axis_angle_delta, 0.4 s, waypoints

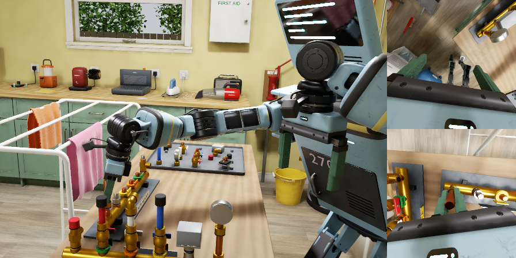R 738 -274 115, 23 -8 -97, -32 -95 0, 15. L 487 210 323, 0 0 -100, 0 -100 0, 110. Base. Camera 984 629 556, -49 -84 -25, -87 50 4

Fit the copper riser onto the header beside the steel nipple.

right position: -0.1 -0.1 -0.2; rotation: 0.43 -0.70 -0.57 0.2; gripper: 0.6
left position: 0.0 0.0 0.1; rotation: -0.33 -0.92 0.21 0.2
base: 0.0 0.0 0.0
